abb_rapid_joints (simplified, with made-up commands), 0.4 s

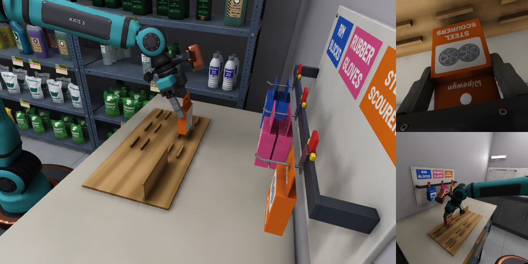R joints 5 -4 106 -10 51 22, 708 -87 114, 43 -18 -88, 38 93 0, 70. Camera 643 -777 481, 14 82 -55, 99 -12 6
MoveAbsJ [4.9,-3.9,106.2,-10.5,51.4,22.0], v10, fine, tool0;
g_MoveTo 70.4;

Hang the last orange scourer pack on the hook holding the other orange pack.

MoveAbsJ [12.3,-3.2,99.5,-5.9,56.3,12.5], v300, fine, tool0;
g_MoveTo 67.1;
